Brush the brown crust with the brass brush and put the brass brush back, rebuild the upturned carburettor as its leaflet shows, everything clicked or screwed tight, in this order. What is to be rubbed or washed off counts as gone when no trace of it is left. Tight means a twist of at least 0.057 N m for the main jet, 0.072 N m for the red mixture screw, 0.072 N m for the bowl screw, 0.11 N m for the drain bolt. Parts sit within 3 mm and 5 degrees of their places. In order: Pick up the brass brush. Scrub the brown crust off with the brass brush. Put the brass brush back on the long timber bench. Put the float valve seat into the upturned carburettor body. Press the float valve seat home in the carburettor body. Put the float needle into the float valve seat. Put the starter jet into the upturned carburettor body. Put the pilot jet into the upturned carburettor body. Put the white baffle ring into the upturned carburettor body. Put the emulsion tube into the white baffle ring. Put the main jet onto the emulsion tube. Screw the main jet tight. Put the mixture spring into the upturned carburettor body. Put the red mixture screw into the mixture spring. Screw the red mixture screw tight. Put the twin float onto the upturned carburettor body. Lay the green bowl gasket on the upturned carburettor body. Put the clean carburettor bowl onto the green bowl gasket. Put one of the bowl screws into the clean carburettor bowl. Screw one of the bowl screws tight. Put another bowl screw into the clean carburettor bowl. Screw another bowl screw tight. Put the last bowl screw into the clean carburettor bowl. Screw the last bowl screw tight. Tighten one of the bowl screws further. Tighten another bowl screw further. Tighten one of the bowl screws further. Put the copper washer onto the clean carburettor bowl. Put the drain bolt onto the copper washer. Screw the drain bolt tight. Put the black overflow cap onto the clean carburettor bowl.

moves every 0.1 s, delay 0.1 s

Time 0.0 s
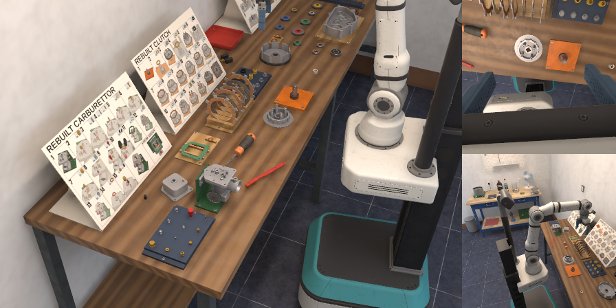C541 R525723679501600499521500598110e610668641

hold
B500500502
B500500507
B500500516
B500500528
R500500499 B500500538
B500501549
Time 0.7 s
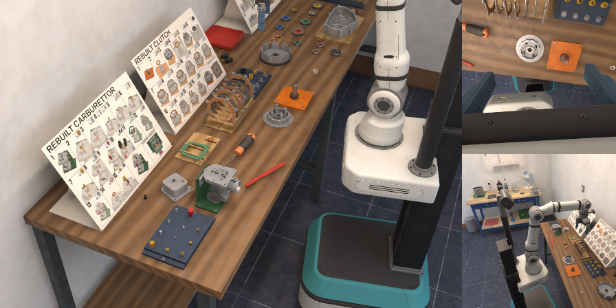C541 R524723676501600499519500598110e610668641

B500501559
R500500499 B501501568
B501502578
B500502586
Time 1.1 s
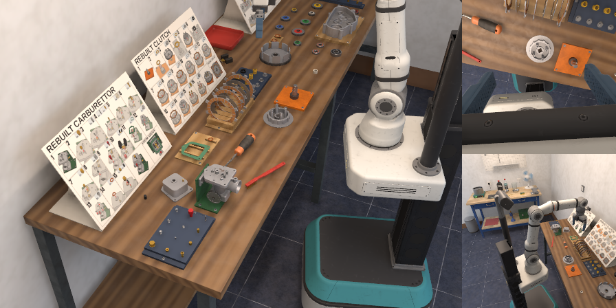C541 R521723664501600499508501600110e609668638

R500500500 B499503593
R501499500 B501505598
B501505607
R500500499 B499504612
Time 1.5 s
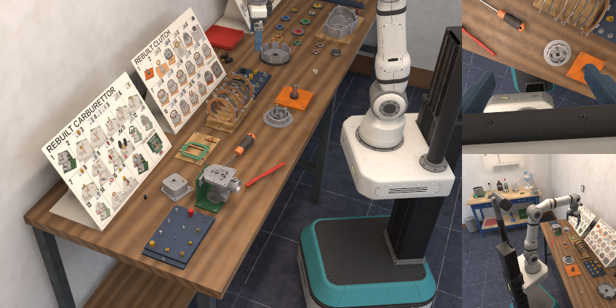C541 R516723642501600499490501599110e608668633

B500507616
R500500498500499500500 B503511612
B501507610
B501507615
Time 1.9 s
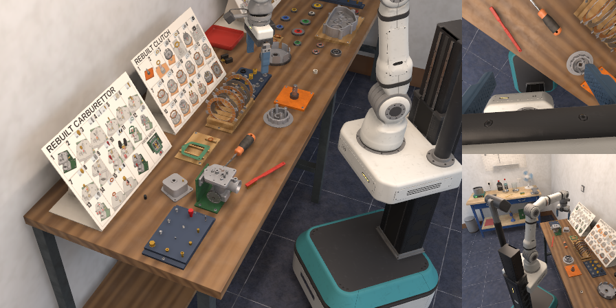C541 R517724610501600500465500594110e609668626

R502498502 B504513607
B501510604
B500509607
B502515599
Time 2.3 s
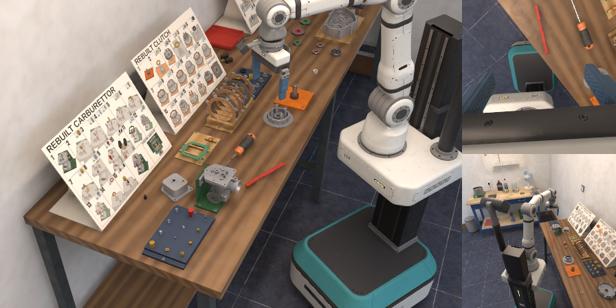C541 R526724579501600501441500581110e611668619

B501514592
B498511591
B501516585
B501518572
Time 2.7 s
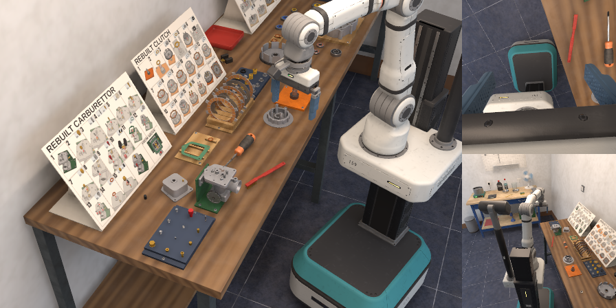C541 R542723557501600500423501564110e614668613

R499502496 B499514565
R497497510499501500500 B499516564
B499520552
B496518546
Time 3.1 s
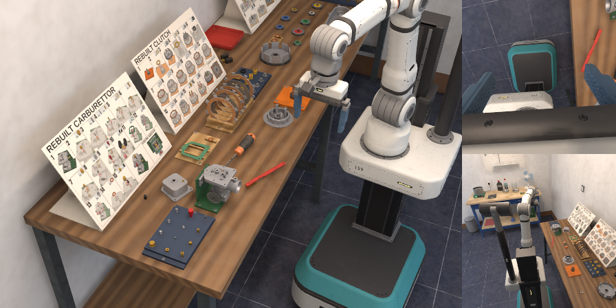C541 R556723539501600500413501549110e618668607

B497519545
R500499501 B499521534
B498520523
B497520517
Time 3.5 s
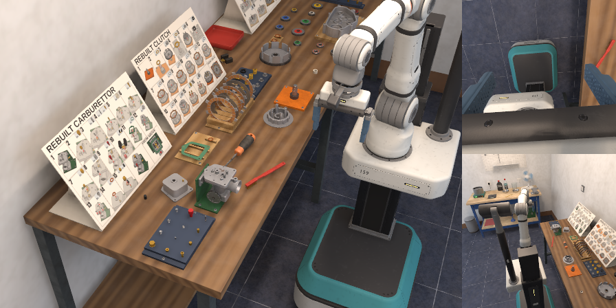C541 R567723529500600501408500540110e620668606

B499521509
B505521506
R499501499 B515521500
R498500500 B525520487
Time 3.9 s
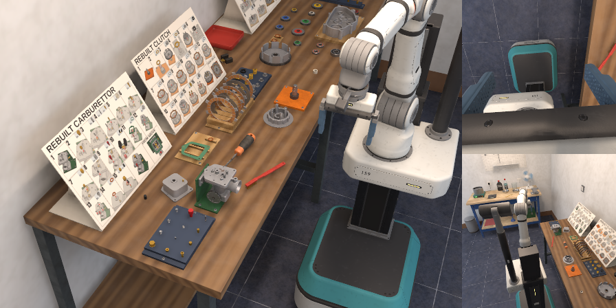C541 R570723527501600500407500536110e620668604

B533519477
B540518472
B545517467
B549516463
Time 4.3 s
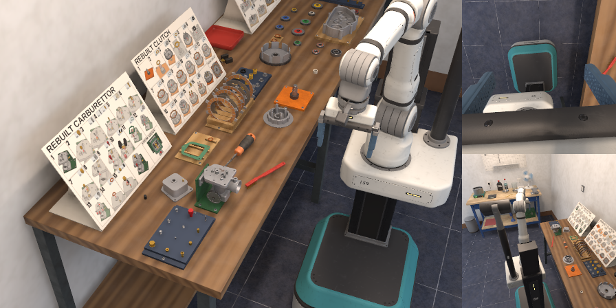C541 R567723514501600500406500535110e616668592

B550514459
B549513457
R500500501 B546512456
B541510456
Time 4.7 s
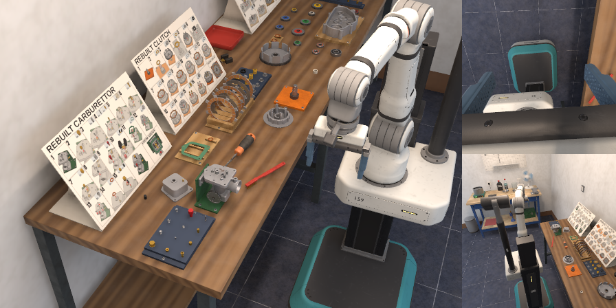C541 R558723496501600501407500537110e609668573

B534510457
B525509460
B516508463
B507507467
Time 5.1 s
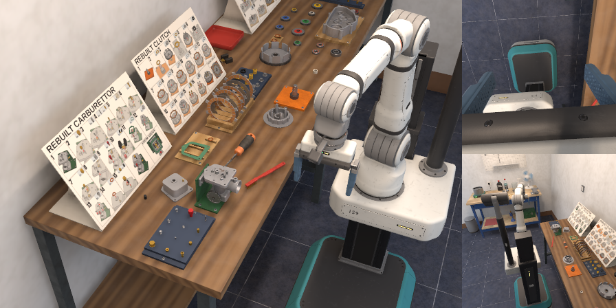C541 R550724484501600501408500540110e603668560

B501507468
B500506464
B500505455
B500506441
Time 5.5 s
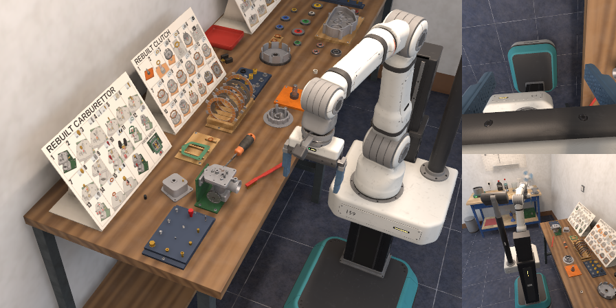C541 R543723488501600500411500545110e601668560

R499500500 B499505426
R499499502 B500504414
B501503403
R498501500500501500500 B500504393
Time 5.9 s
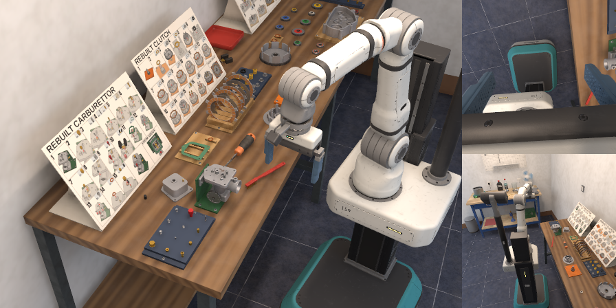C541 R532723498501600500417500556110e598668562

B500503388
B501501390
B501500392
R499501500 B499501397
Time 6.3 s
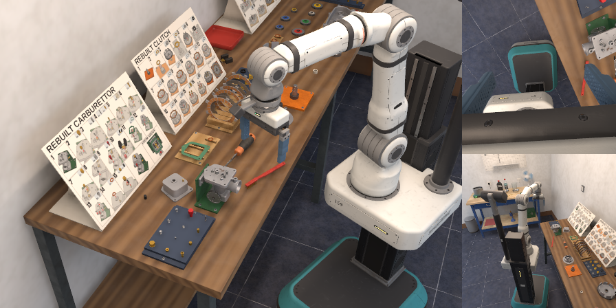C541 R515723518500600500432500573110e594668567

B501498410
B503495427
R496502499 B501497440
B500497456
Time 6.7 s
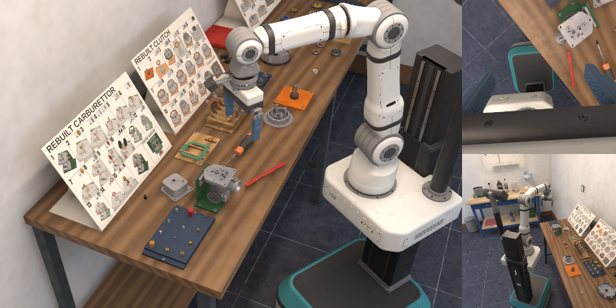C541 R504724539501600500447501585110e592668571

hold
R497502500
R502500498500499500500
hold
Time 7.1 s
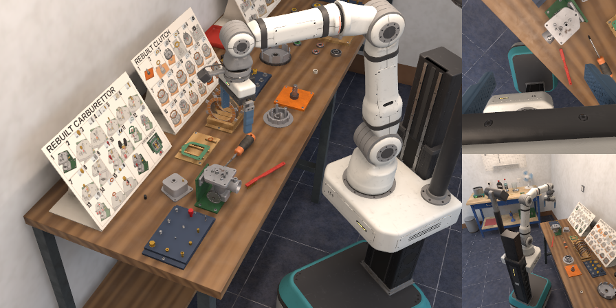C541 R502724546501600500453500588110e591668572

hold
hold
hold
R500500500
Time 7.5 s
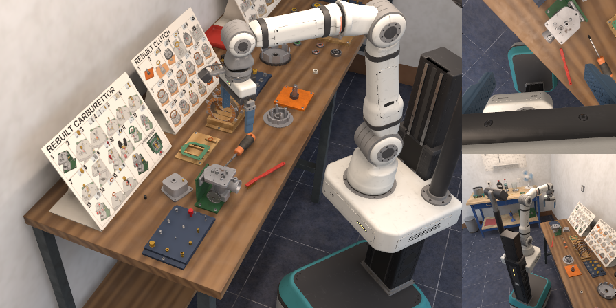C541 R502723546501600500453500588110e591668573

hold
hold
R503506506500497500460 B500500500
R506515513500495500460
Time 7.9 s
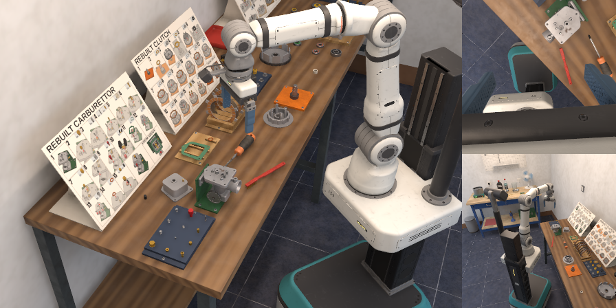C541 R503724546501600500452500588110e591668573

R509528519500494500460
R509541521500495500460
R509549523500496500460
R510550523500496501460
